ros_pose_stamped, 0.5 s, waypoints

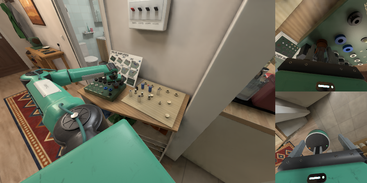R 550 -188 249, 0 0 -100, 0 -100 0, 110. L 365 722 81, 17 34 -92, -90 43 -1, 38. Base. Head 52 40. Camera 104 66 568, 47 60 -64, 79 -62 0
right_pose: {position: {x: 0.5504, y: -0.1876, z: 0.2494}, orientation: {x: 1.000, y: 0.000, z: -0.001, w: 0.000}}
right_gripper: {position: 0.1100}
left_pose: {position: {x: 0.3650, y: 0.7216, z: 0.0807}, orientation: {x: -0.523, y: 0.829, z: 0.101, w: 0.168}}
left_gripper: {position: 0.0383}
base: {forward: 0.0000, left: 0.0000, turn_left: 0.000}
head: {pan: 0.906, tilt: 0.697}

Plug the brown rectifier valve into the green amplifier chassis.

right_pose: {position: {x: 0.5509, y: -0.1860, z: 0.2500}, orientation: {x: 1.000, y: 0.000, z: -0.001, w: 0.001}}
left_pose: {position: {x: 0.3660, y: 0.7227, z: 0.0822}, orientation: {x: -0.523, y: 0.831, z: 0.100, w: 0.164}}
left_gripper: {position: 0.0289}
base: {forward: 0.0001, left: 0.0000, turn_left: 0.000}
